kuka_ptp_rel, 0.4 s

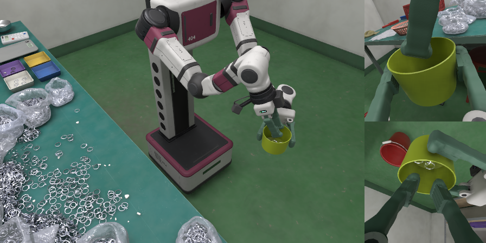R joints 60 8 80 23 -110 -7, 622 -147 127, 38 24 -89, -51 86 1, 18. L joints 50 -12 32 -81 38 -106, 623 -142 86, 51 -86 -3, -86 -51 0, 79. Torso joints 595. Camera 917 -704 708, -59 43 -68, 62 78 -5

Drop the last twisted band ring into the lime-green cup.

R: PTP_REL {A1 1.99, A2 0.72, A3 -0.74, A4 0.98, A5 -1.05, A6 0.68}
R: GRIP(58.0)
L: PTP_REL {A1 0.07, A2 -0.01, A3 -0.13, A4 0.09, A5 -0.01, A6 -0.09}
L: GRIP(73.9)
